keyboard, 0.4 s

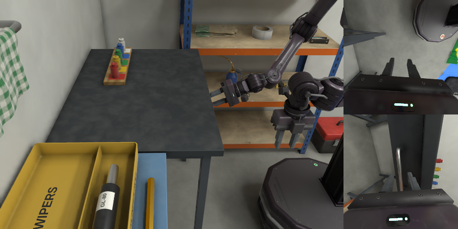R 177 699 1076, -90 43 -3, -43 -90 -2, 38. L 367 605 688, 0 100 0, 100 0 4, 36. Base. Camera 1422, 1 58 81, 100 -1 0

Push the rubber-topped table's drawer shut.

R> d53 r25 w2 z32 L> x1
